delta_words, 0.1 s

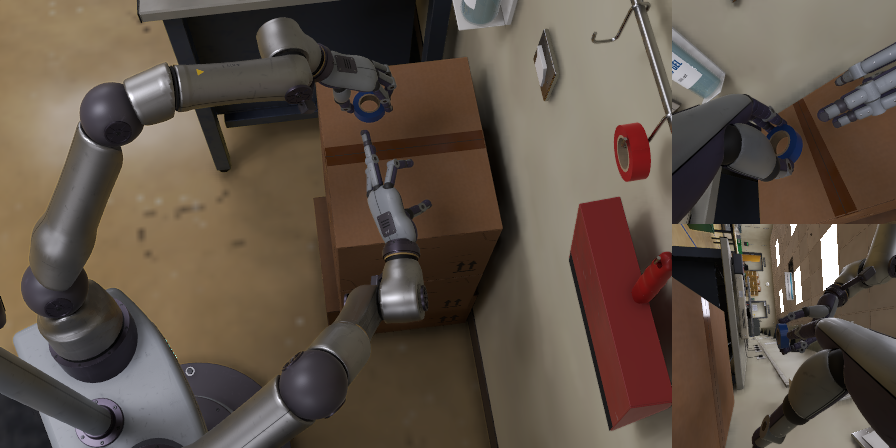R 95 1387 652, 44 41 80, -61 -52 60, 106, tips 17 -12 136, 31 135 127, 6 170 111, -14 75 133. L 5 1339 778, 0 100 0, -97 0 -23, 53, tips 12 -43 137, 28 -111 138, 6 -113 140, -19 -129 130. Camera 2342, -2 93 38, 100 2 0

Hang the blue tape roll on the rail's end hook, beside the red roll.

R left 4 down 9 away 24 tipaway 0t500500500i499500500m500500500r500500500 L right 0 close 15t504471488i499513503m500520501r500500500
